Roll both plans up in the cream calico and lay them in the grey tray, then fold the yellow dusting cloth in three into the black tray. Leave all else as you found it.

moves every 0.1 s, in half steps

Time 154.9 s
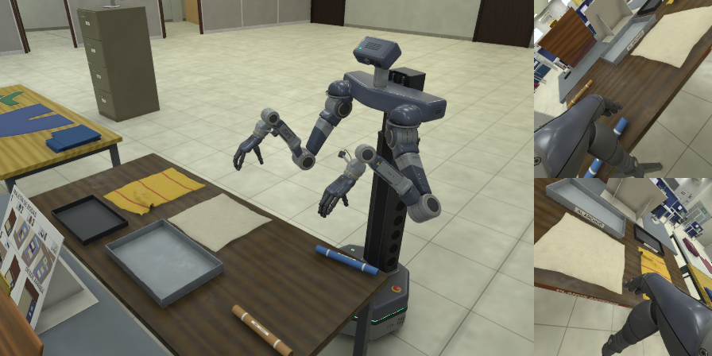C529 R476712670500600500411500455096t515488623i521606624m504606625r487607622l472604602e540722703 L558714581500600500589500545096t515512623i521394624m504394625r487393622l472396602e640710571

R501498501 L501498501
B502502503
B506507513
B512515526
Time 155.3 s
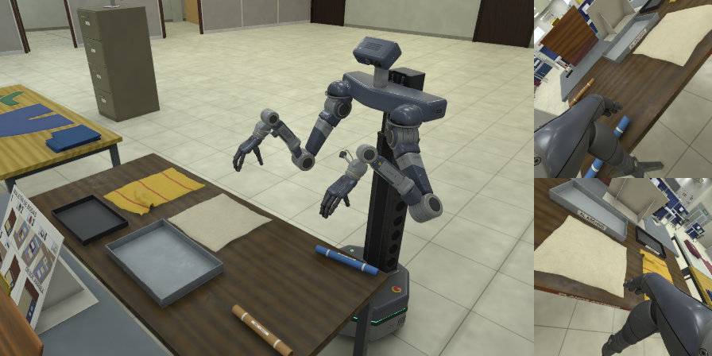C529 R476712667500600500412500453096t515488623i521606624m504606625r487607622l472604602e539722700 L559714579500600500588500547096t515512623i521394624m504394625r487393622l472396602e641710570

B517523538
B522530548
B527536558
B530541566
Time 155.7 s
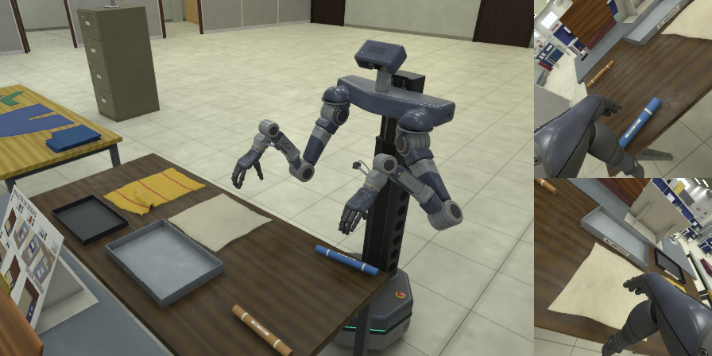C529 R478712624500600500421500439096t515488623i521606624m504606625r487607622l472604602e536721673 L575714551500600500579500561096t515512623i521394624m504394625r487393622l472396602e655710559

B531544572
B532546575
B533547576
B533547575
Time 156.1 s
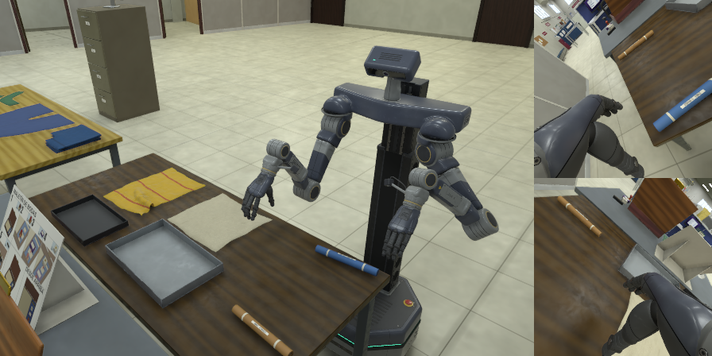C529 R493712568500600500436500423096t515488623i521606624m504606625r487607622l472604602e538722630 L604714519500600500564500577096t515512623i521394624m504394625r487393622l472396602e680710545

B532545572
B530541567
B526536560
B522531551
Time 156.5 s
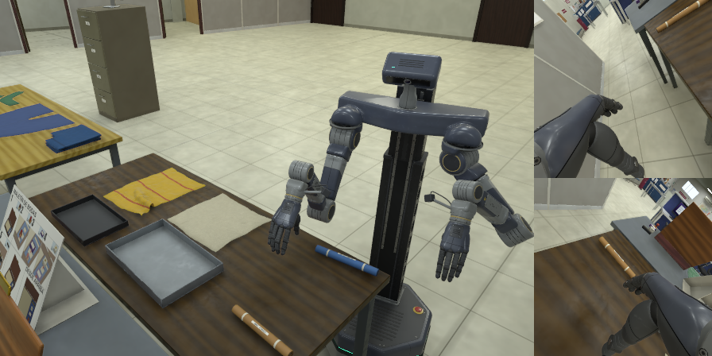C529 R516712523500600501453501412096t515488623i521606624m504606625r487607622l472604602e548722591 L634715497500600501547500588096t515512623i521394624m504394625r487393622l472396602e704710537

B518524540
B513517528
L496498504 B507509516
hold
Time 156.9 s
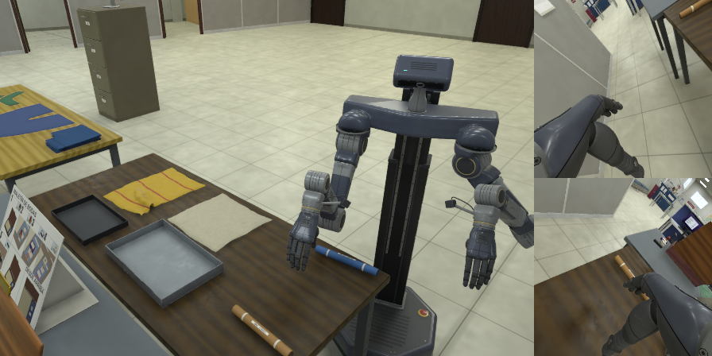C529 R527712507500600501459500409096t515488623i521606624m504606625r487607622l472604602e555722575 L647715490500600500541500591096t515512623i521394624m504394625r487393622l472396602e716710535

hold
hold
hold
hold
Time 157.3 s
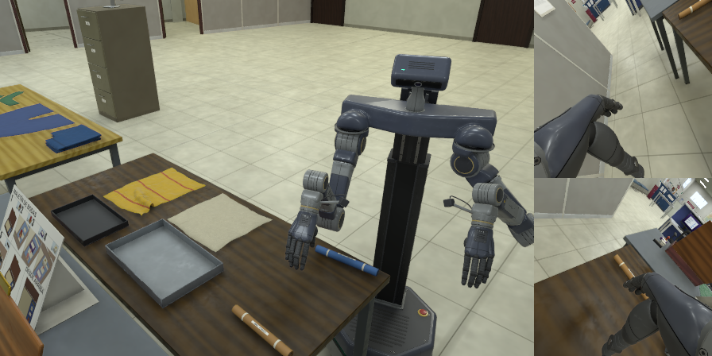C529 R526712509500600500459500409096t515488623i521606624m504606625r487607622l472604602e555722575 L646714491500600500541500591096t515512623i521394624m504394625r487393622l472396602e716710536

hold
hold
hold
R486500495497502500500t500503501i500497501m500497500r500497500l500498501 L482500513500502500500t500497501i500503501m500503500r500503500l500502501
